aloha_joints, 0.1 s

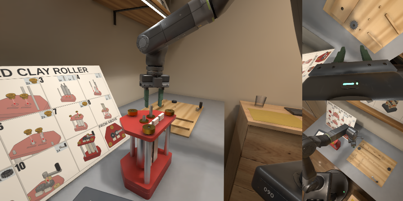R joints 38 39 77 0 64 45, 439 -381 120, 0 1 -100, -99 -12 0, 47. Torso joints 424. Base. Camera 561 150 291, -20 -94 -28, -98 19 4
[0.668, 0.683, 1.347, 0.006, 1.114, 0.780, 0.43, 0.424, 0.000, 0.000, 0.000]

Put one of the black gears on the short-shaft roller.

[0.733, 0.786, 1.261, -0.004, 1.092, 0.545, 0.43, 0.424, 0.000, 0.000, 0.000]
